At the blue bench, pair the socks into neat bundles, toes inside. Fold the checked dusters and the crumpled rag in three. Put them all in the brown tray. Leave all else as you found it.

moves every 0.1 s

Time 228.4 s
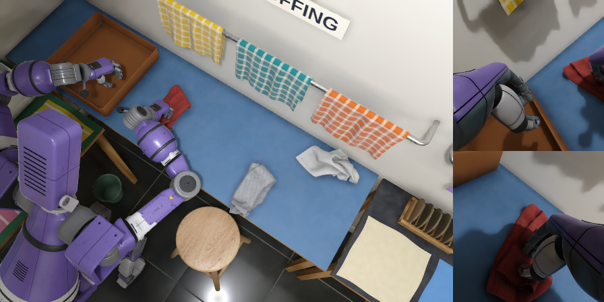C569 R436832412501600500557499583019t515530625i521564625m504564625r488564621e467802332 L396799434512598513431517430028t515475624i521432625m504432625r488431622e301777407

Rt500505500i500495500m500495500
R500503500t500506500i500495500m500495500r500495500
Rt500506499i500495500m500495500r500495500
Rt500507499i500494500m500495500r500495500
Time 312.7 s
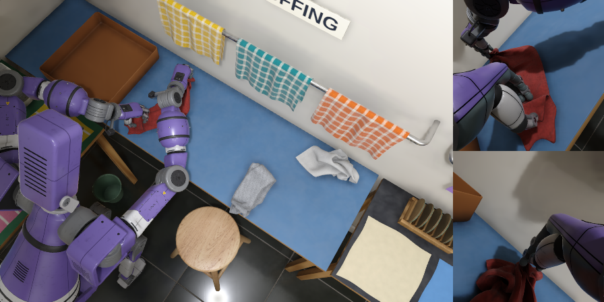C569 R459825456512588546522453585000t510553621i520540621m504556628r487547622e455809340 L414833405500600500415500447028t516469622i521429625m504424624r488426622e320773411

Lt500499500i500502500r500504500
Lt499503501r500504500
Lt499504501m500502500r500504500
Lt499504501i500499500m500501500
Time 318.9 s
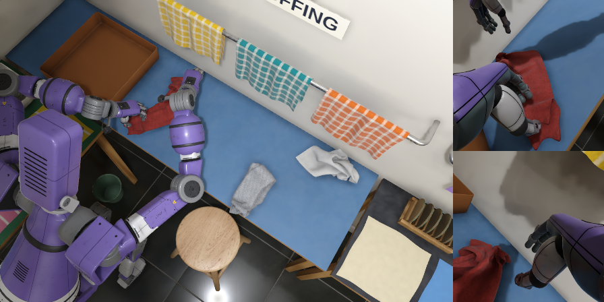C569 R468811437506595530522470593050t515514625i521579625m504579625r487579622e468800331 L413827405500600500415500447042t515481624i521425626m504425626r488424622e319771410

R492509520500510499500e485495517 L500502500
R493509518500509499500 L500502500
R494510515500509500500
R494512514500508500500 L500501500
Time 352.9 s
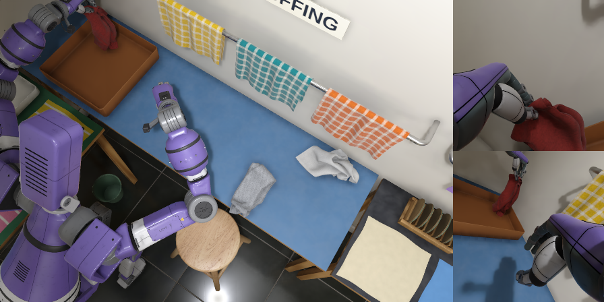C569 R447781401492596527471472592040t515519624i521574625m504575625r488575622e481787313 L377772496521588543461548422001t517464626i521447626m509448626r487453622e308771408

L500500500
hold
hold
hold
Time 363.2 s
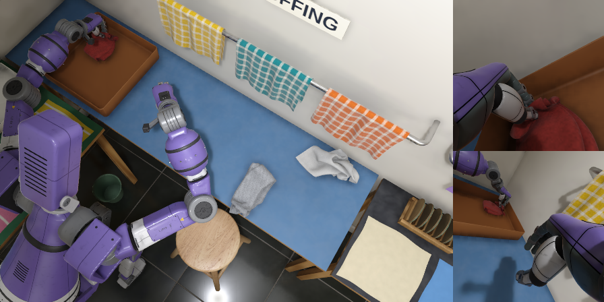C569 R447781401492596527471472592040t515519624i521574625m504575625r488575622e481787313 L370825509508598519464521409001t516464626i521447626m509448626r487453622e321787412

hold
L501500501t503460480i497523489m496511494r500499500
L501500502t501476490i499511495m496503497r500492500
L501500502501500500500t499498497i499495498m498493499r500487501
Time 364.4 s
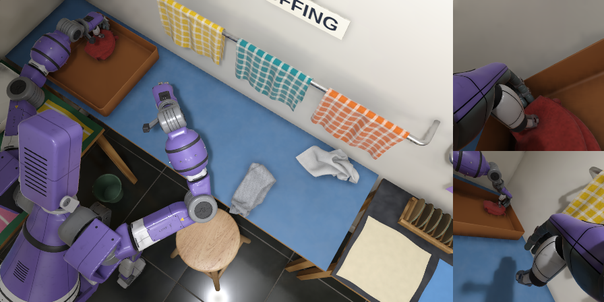C569 R447781401492596527471472592040t515519624i521574625m504575625r488575622e481787313 L371825511508597521464522409021t515470624i521434625m504434625r487436622e324787413

Lt501490498i500503499
Lt500494498
Lt500499500i500501500
Lt500502501
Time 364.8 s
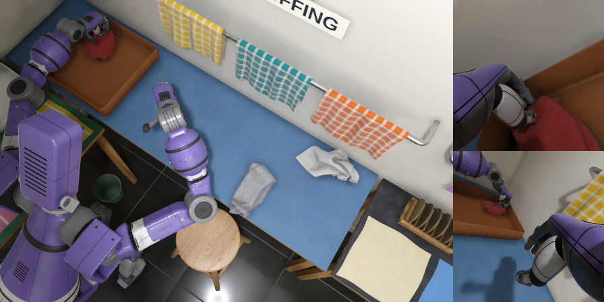C569 R447781401492596527471472592040t515519624i521574625m504575625r488575622e481787313 L371825511508597521464522409012t516463622i521437624m504436624r487438622e324787413

L501499503502500499500t499509502i500498501m500499501r500496500
L503497507504500498500
L503496506504500498500
L502497503
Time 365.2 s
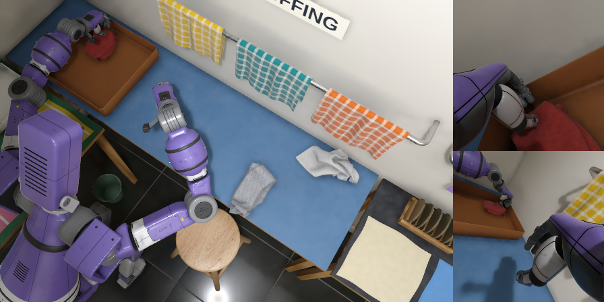C569 R447781401492596527471472592040t515519624i521574625m504575625r488575622e481787313 L372824513510596525465527410021t515471624i521435625m504435625r487435622e325788413

hold
hold
R508503496499504500500t500498500i500502500m500501500r500502500 L500492500501500500500
R516505491498508500500t500494500i500506500m500506500r500506500 L500483500502501499500
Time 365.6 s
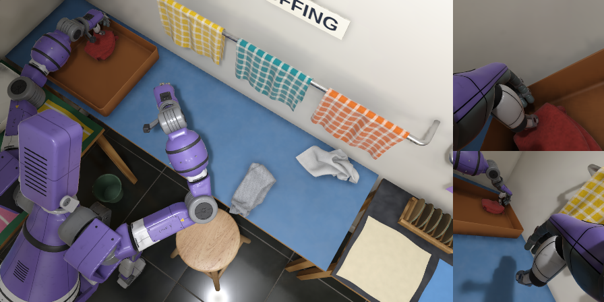C569 R449781400493596526474473593042t515519624i521575625m504575625r488576622e482787312 L372822513510596526465528411022t515472624i521435625m504435625r487435622e325787413

R525508486498511500500 L500476499503501498500
R531510484497513499500 L500475499504502498500
R535511482496514499500 L499478498503502499500
R536511481496513500500 L498481498501502500500
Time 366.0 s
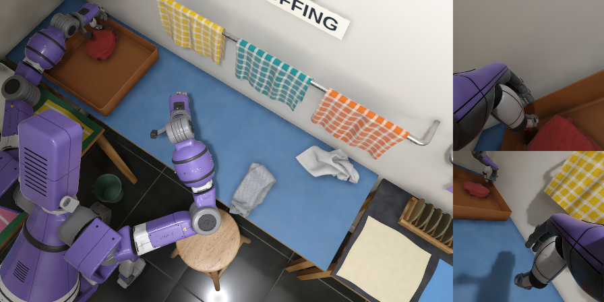C569 R462785393498597523492477597052t515514624i521580625m504581625r488580622e485788304 L371812513513595530463533413022t515472624i521435625m504435625r487435622e322785412

R535511482497511501500 L498486496500502500500
R536511482497511500500 L497487494500503500500
R535510482497511500500 L495489493
R535511482497512500500e504499478 L495489491499502500500
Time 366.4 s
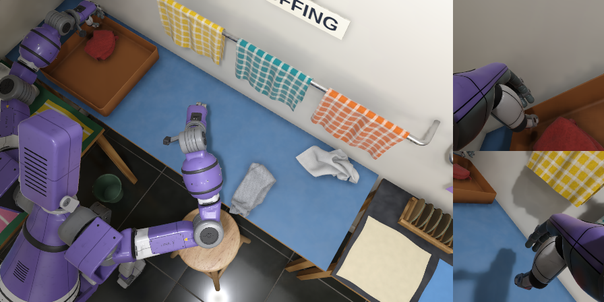C569 R476790385500598519508481598052t515514624i521580625m504581625r488580622e487790294 L370807510513595530460533414022t515472624i521435625m504435625r487435622e318783412

R535511483497512500500e503500479 L495491490499502500500
R536511482497512500500e503500479 L494491489499503500500
R536511482497511500500 L494492489
R535511482496511500500 L494493488499502500500
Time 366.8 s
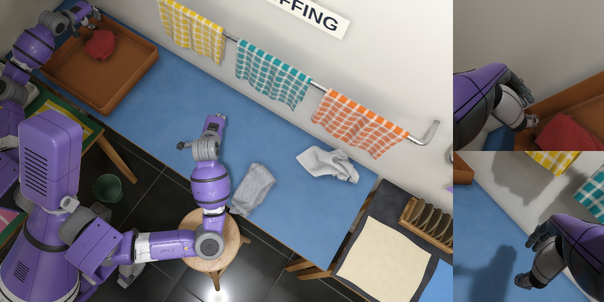C569 R491795378503599515524485596052t515514624i521580625m504581625r488580622e488791285 L368803506514595528458532415022t515472624i521435625m504435625r487435622e312782411

R535511482496511500500 L493492488500503500500
R535512482497512500500 L493493488
R534513483497511501500 L494493488499503501500e487495495
R535513483497511501500 L494492488498504501500
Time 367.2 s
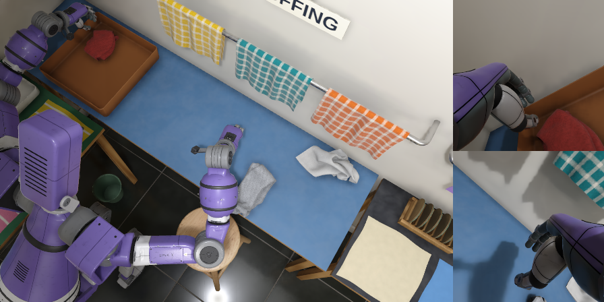C569 R506800370503600509539490592052t515514624i521580625m504581625r488580622e489791279 L365800501515595527454531417022t515472624i521435625m504435625r487435622e306781409

R535514483497511501500 L493493488498505501500
R534515482497511502500 L492494488498505501500
R534515482496511502500 L492493487498505501500
R534515483496511502500 L492493486498505501500
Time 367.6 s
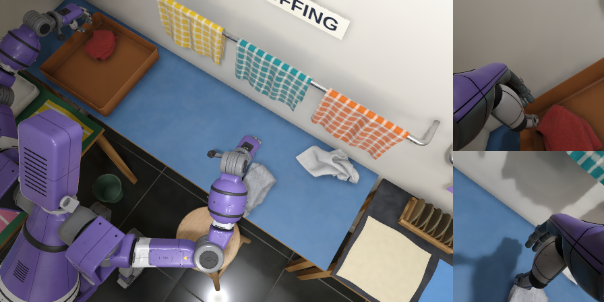C569 R518805364502600505551495586052t515514624i521580625m504581625r488580622e488792276 L362798496515596524449529419022t515472624i521435625m504435625r487435622e302780407

R535516483496511502500 L491494485498505501500
R534517482497511502500 L490494485498505501500
R530516484497510501500e500499497 L491495485498505501500
R528514486497509501500 L492496486498504501500
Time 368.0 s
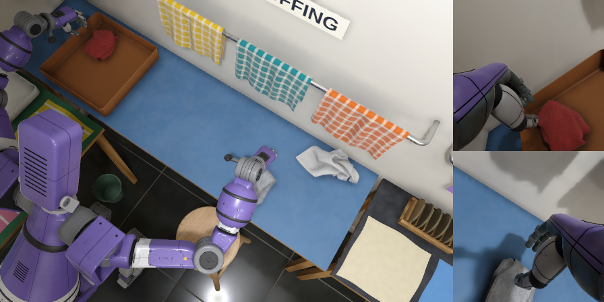C569 R533813356498600499565502576052t515514624i521580625m504581625r488580622e488792275 L358795489515597521442526423022t515472624i521435625m504435625r487435622e296780404

R523511489498507501500 L493497489498503501500
R517509491498505501500 L495497492499502500500
R509505495499503500500
L499499499500501500500
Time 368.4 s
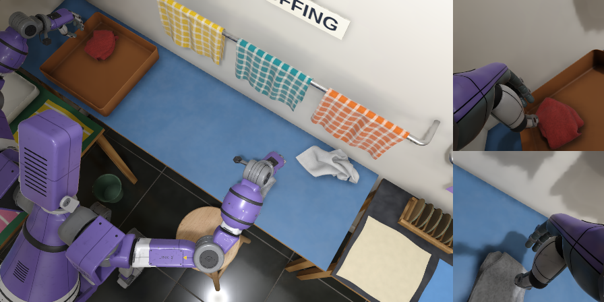C569 R539816352497600497570504572052t515514624i521580625m504581625r488580622e488792276 L356794486515597519440525424022t515472624i521435625m504435625r487435622e293780403

L500500500
hold
R500501500t500502500i500498500m500498500r500498500
R500507503499501500500t500506500m500499500
R499514505499502501500t500501500m500498500r500499500
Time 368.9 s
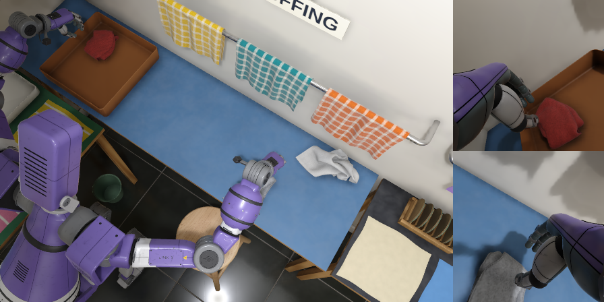C569 R539816353497600497570504571049t515516624i521579625m504580625r488579622e488793276 L356794486515597519439525424022t515472624i521435625m504435625r487435622e294780403

R499518506499502501500
R500518505498502501500t500498500
R499519504
R499519502499501501500
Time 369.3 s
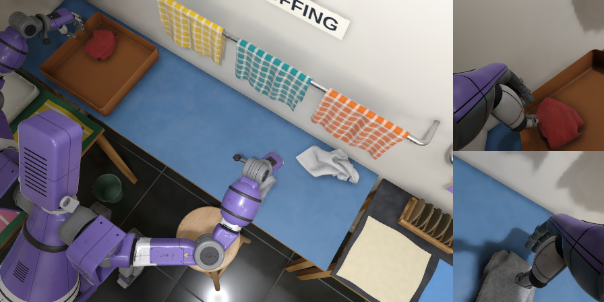C569 R539824355496600495572507569048t515515624i521578625m504579625r488579622e488795278 L356794486515597519439525424022t515472624i521435625m504435625r487435622e294780403

R500519500
R500517500
R499511500
R500504500
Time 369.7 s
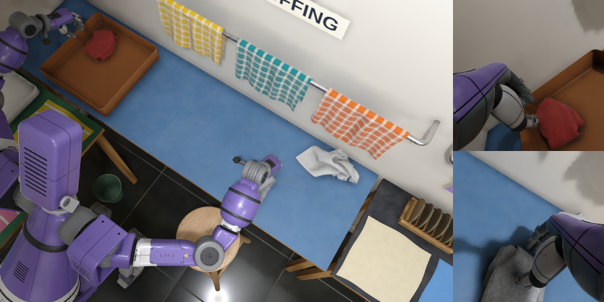C569 R538831355495600495572507569048t515515624i521578625m504579625r488579622e488798277 L356794486515597519439525424022t515472624i521435625m504435625r487435622e294780403

hold
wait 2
R499501500
R499502500
R500503500
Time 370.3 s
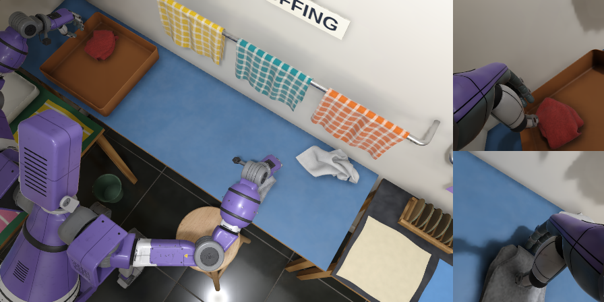C569 R538831355495600495572507569048t515515624i521578625m504579625r488579622e488798277 L356794486515597519439525424022t515472624i521435625m504435625r487435622e294780403

R500503500
R500504500
R500503500
R500503500
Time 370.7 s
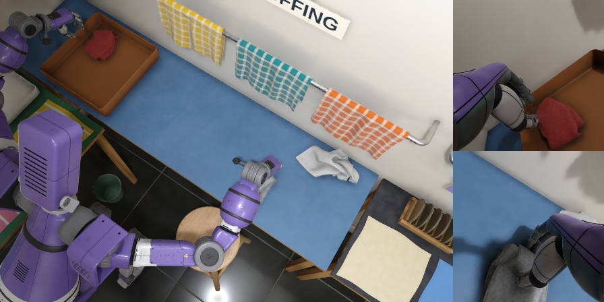C569 R538832355495600495572507569048t515516624i521578625m504579625r488579622e488798277 L356794486515597519439525424022t515472624i521435625m504435625r487435622e294780403

R500503500
R500503500
hold
hold
R500503500
Rt500499500
hold
hold
R500504499
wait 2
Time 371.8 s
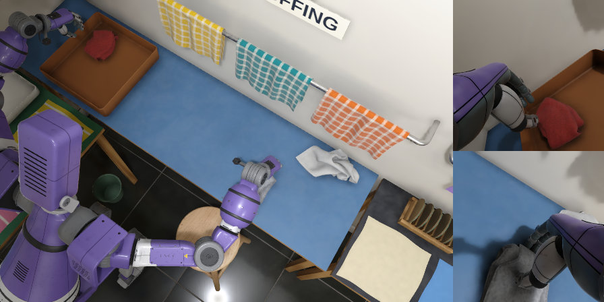C569 R538833355495600495572507569048t515516624i521578625m504579625r488579622e488799276 L356794486515597519439525424022t515472624i521435625m504435625r487435622e294780403

R500503500
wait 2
R499503499t500504500i500496500m500496500r500496500
Ri500495500r500495500
R498503498t500504500i500495500m500496500r500495500
R498503497t500504500i500495500m500496500r500495500
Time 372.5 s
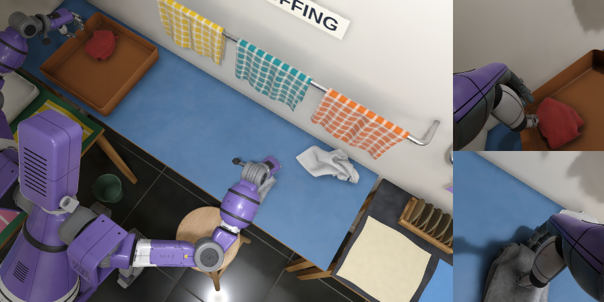C569 R538833355495600495572507569042t515517624i521574625m504575625r488575622e488799276 L356794486515597519439525424022t515472624i521435625m504435625r487435622e294780403

R498503497i500495500m500496500r500495500
R498504497t501503500i500495500m500496500r500495500
R498504497t500503500i500495500m500496500r500495500
R498504497t500503501i500495500m500496501r500495500
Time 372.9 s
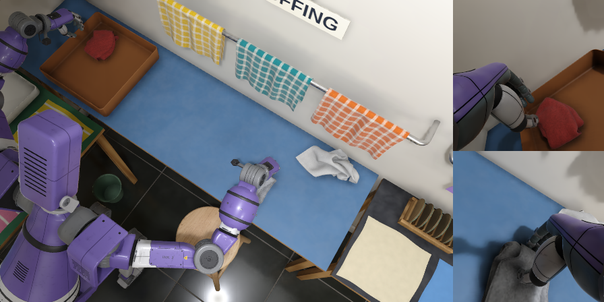C569 R537833353495600495572507569031t515523624i521568625m504570625r488569622e488799274 L356794486515597519439525424022t515472624i521435625m504435625r487435622e294780403

R497503497i500495500m500496501r500495500
Rt500502501i500495500m500495500r500495500
R498504497t500503501i500495500m500494500r500495500
R498504497t500504500i500494500m500494500r500495500
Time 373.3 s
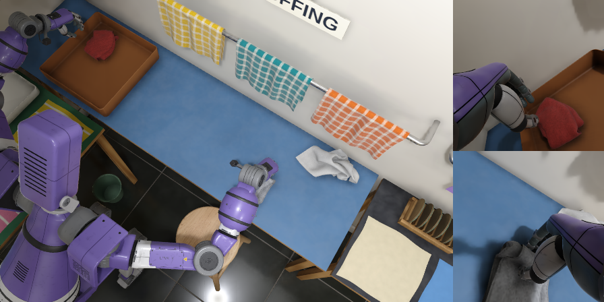C569 R536833353495600495572507569021t515528624i521562626m504564626r488563622e487799273 L356794486515597519439525424022t515472624i521435625m504435625r487435622e294780403

R497504497t500504500i500494500m500494500r500495500
R498504497t500504500i500494500m500494500r500495500
R498504497i500493499m500494499r500494500
R498504497t500503500i500493499m500494499r500494500
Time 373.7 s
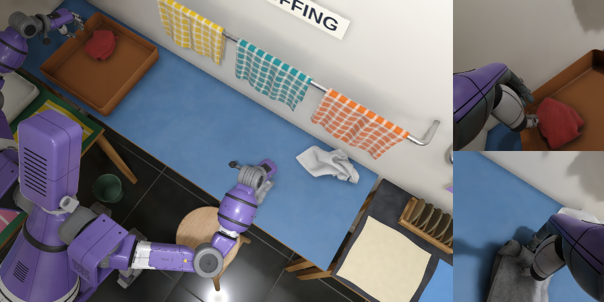C569 R535833352495600495572507569009t515533624i521556626m504558626r488557622e487798272 L356794486515597519439525424022t515472624i521435625m504435625r487435622e294780403

R497504497t500504500i500493499m500494499r500494500
R497504497t500504500i500493499m500494500r500494499
R498504497t501500500i500497499m500494499r500494499
R499504498m500493499
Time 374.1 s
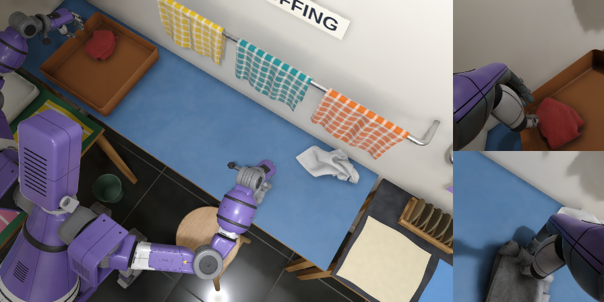C569 R534832351495600495572507569006t515533625i521553627m503554627r487550622e487798270 L356794486515597519439525424022t515472624i521435625m504435625r487435622e294780403

Rt500507498i500493498m501496498r500497500
Rt502523493i499487495m501494497
Rt504536485i498480491m501490494
Rt505541480i497476488m501488493
hold
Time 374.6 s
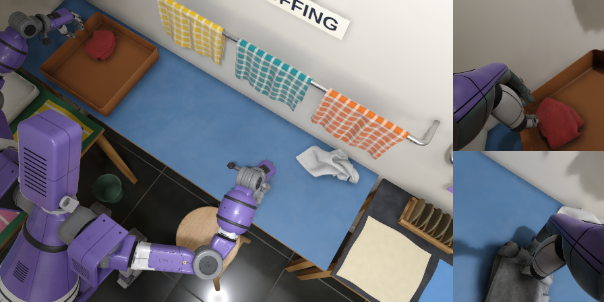C569 R534833351495600495572507569003t515533625i521551626m503552626r487548622e487798270 L356794486515597519439525424022t515472624i521435625m504435625r487435622e294780403

R501500500t505540480m502488493
R500498500
R500496500501500499500t505540480i497475487m502487493
R500491499502499498500
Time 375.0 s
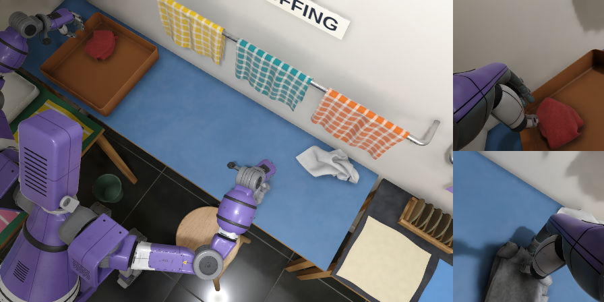C569 R534831351496600495572506569002t515534625i521551626m502551626r487548622e487798270 L356794486515597519439525424022t515472624i521435625m504435625r487435622e294780403

R500485499503498497500
R500481499503498497500t505540480
R499481499503498497500
R498481499503497497500
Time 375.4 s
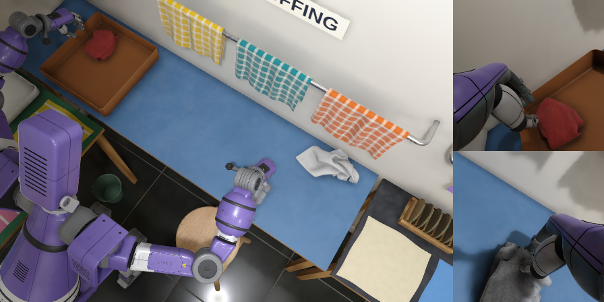C569 R534824350500600500570500571002t515534625i522552626m502551626r487548622e487796268 L356794486515597519439525424022t515472624i521435625m504435625r487435622e294780403

R498481498504497497500t505540480
R498482498504497497500
R498482498503497497500
R497483497503497497500
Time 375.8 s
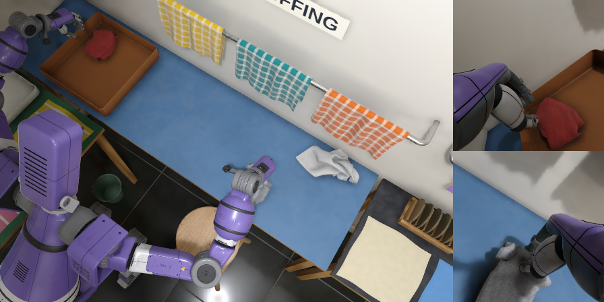C569 R533816350505600505567494574002t516535625i522552626m502551626r487547622e487795265 L356794486515597519439525424022t515472624i521435625m504435625r487435622e294780403

R497485497503497498500
R497489497502498499500
R498490498502499499500
hold
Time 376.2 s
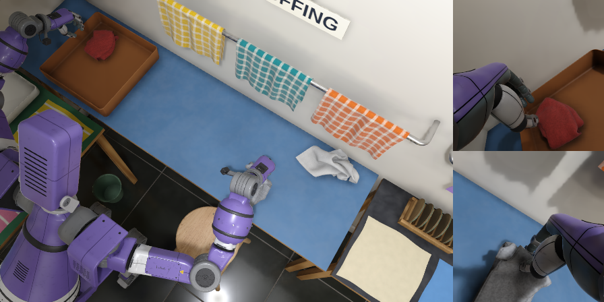C569 R532811349507599508565490575002t516535625i522552626m502551626r487547622e486793262 L356794486515597519439525424022t515472624i521435625m504435625r487435622e294780403

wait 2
R500500500
hold
R498495500501500499500 L499500499
R496487499502500498500 L498499498
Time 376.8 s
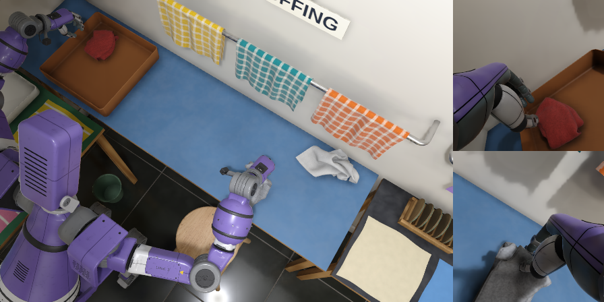C569 R532811349507599508565489575002t516535625i522552626m502551626r487547622e486793262 L356794486515597519439525424022t515472624i521435625m504435625r487435622e293780403

R493477498503501496500 L497498497
R491470498504501496500 L496496495499501500500
R488466500505501495500 L495496494499502500500
R487466502505501495500 L495496495
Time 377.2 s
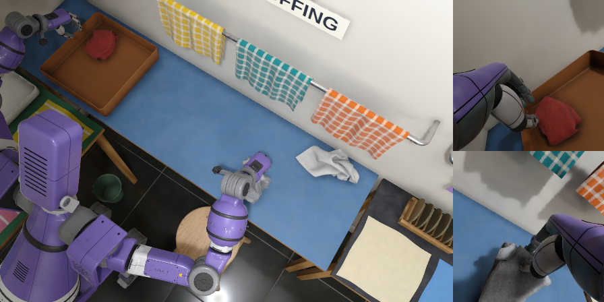C569 R528800349513598514565481574002t516535625i522552626m502551626r487547622e486791260 L355793484515597518438524425022t515472624i521435625m504435625r487435622e292780402

R486468503505501495500e500492499 L495497495500501500500
R486468504506501496500 L495496495500501500500
R485470505505502496500 L495497495500502500500
R484470508504502497500i496473486 L495497495
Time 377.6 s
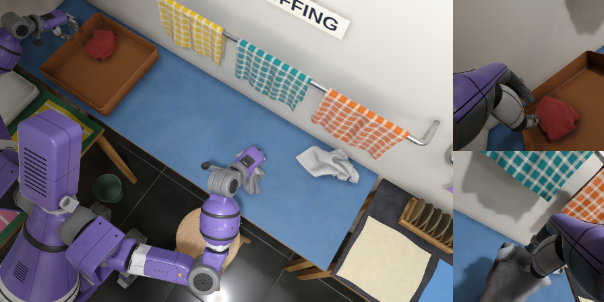C569 R522785351520596521565470570002t516535624i522552626m502551626r487547622e486788261 L352791482516597518437524426022t515472624i521435625m504435625r487435622e290780401

R482471511503502497500 L495497495
R481470513503502497500 L495496494500501500500
R480471515503502497500 L495497494
R479473516503502497500 L495497495500501500500
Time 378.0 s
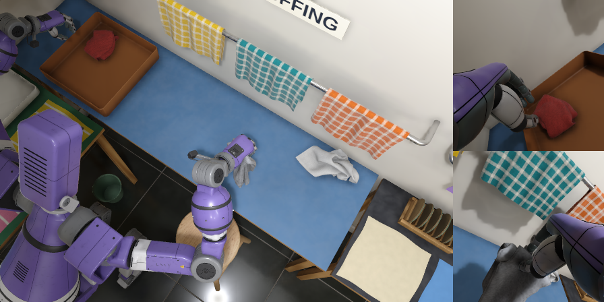C569 R514773356525594525566465567002t516535624i522552626m502551626r487547622e488786270 L350790480516597518436524427022t515472624i521435625m504435625r487435622e288780399

R477475518503502497500 L495497496
R478479518503503497500 L495497496499501500500
R478482519503502497500e500490523 L496497495499502500500
R478484519502502497500e499489523 L496497495
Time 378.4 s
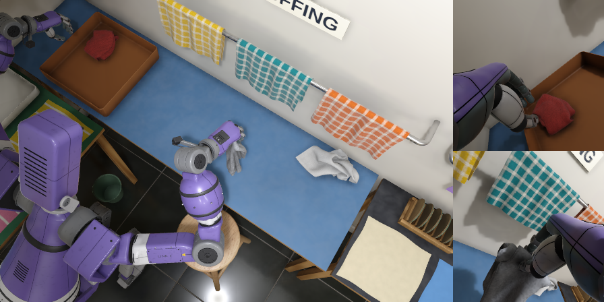C569 R506765363529592528566460563002t516535624i522552626m502551626r487547622e489782281 L349789478516597517435524428022t515472624i521435625m504435625r487435622e286780398

R478486519502502497500e498489524 L496497496
R477487520502502498500 L496497496
R476487522502501498500 L496497496500501500500
R476487522502501498500 L496497496
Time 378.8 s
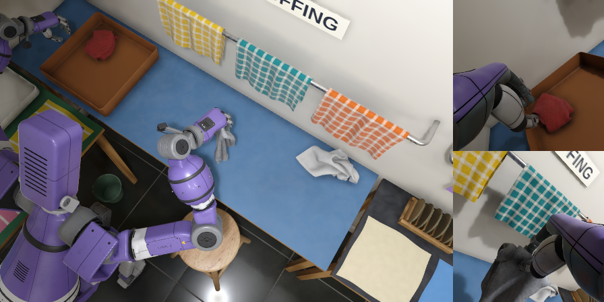C569 R496758373533590530566456560002t516535624i522552626m502551626r487547622e487778291 L347788476517597517434524429022t515472624i521435625m504435625r487435622e285780397

R475489523501502498500 L497497496500501500500
R475490524501502498500 L497498496500501500500
R474491525502501498500 L497498497
R474492525502501498500 L496498497500501500500
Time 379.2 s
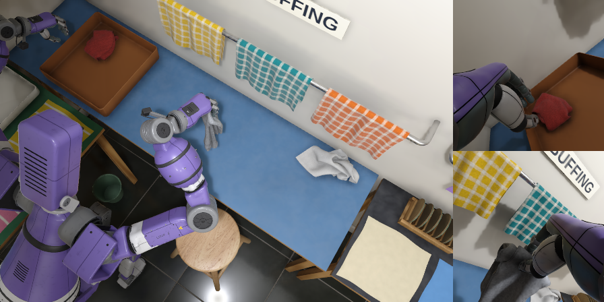C569 R487755381536588530566453558002t516535624i522552626m502551626r487547622e484773304 L346787475517597517433524429022t515472624i521435625m504435625r487435622e284780397

R474494525502502498500 L497497496
R476496524e488490524 L497497497
R480498521501501499500e488491519 L498498498
R485499516501501499500 L499499498500501500500
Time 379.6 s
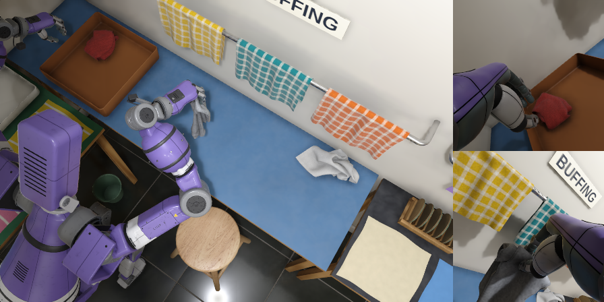C569 R477753391538587531567451556002t516535624i522552626m502551626r487547622e478769314 L344786474517597517433524430022t515472624i521435625m504435625r487435622e283780396

R490500511
R495499505501500499500
hold
hold
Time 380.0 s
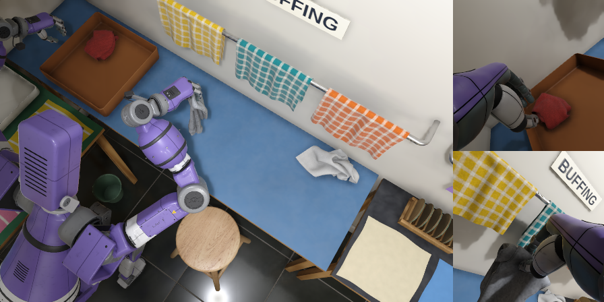C569 R475753394539586532566450555002t516535624i522552626m502551626r487547622e477768317 L344786473517597517432524431022t515472624i521435625m504435625r487435622e283780396

L500500500
L501500500
L504500500 B500500502
L508500500500501500500 B500500505
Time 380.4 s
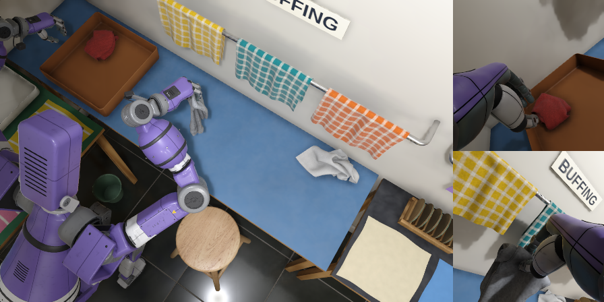C569 R474753394539586532566450555002t516535624i522552626m502551626r487547622e477768317 L345786473517597517432524430022t515472624i521435625m504435625r487435622e283780396

L511500501500502500500 B500500509
L514500501500502500500 B500500511
L516500501500503500500 B500500513
L519500501500503500500 B500500514
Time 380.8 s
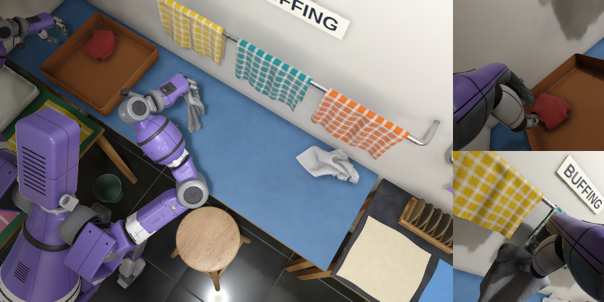C569 R471753398538586533564450558002t516535624i522552626m502551626r487547622e476768321 L345786473517597517432524431022t515472624i521435625m504435625r487435622e283780396

L521500501500503500500 B500500516
L523500501500503500500 B500500517
L522500501500504500500 B500500517
L523500501500504500500e511496508 B500500517
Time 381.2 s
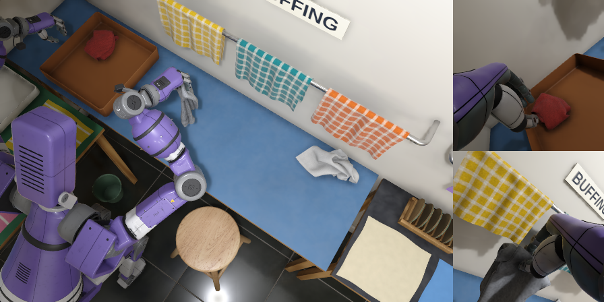C569 R465753404537586535561450561002t516535624i522552626m502551626r487547622e474768326 L345786473517597517432524431022t515472624i521435625m504435625r487435622e282779396

L522500501500503500500e510495507 B500500517
L521499502500503499500 B500500517
L519500501500503500500 B500500515
L516500501500503500500 B500500513
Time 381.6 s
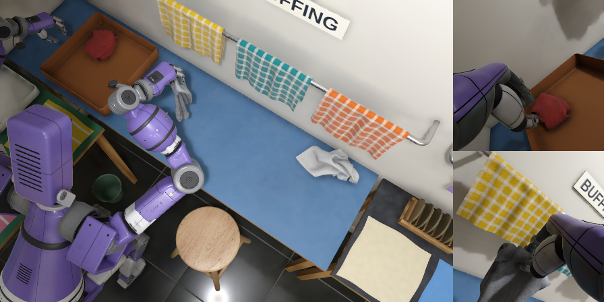C569 R460753409535586536559450563002t516535624i522552626m502551626r487547622e472768332 L345786473517597516432523431022t515472624i521435625m504435625r487435622e281778395

L514500501 B500500511
L510500501501501500500 B500500508
L508500500501501500500 B500500506
L504500500
